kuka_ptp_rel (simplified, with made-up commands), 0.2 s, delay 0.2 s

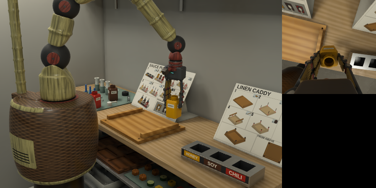R joints 50 15 30 95 1 40 -48, 383 -414 191, 0 1 -100, -4 -100 -1, 57. Torso joints 342. Base. Camera -926 -1148 664, 78 56 -28, 58 -82 0

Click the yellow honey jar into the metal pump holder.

PTP_REL {A1 4.05, A2 2.91, A3 -1.15, A4 -3.55, A5 -0.25, A6 2.07, A7 -1.66}
GRIP(48.5)
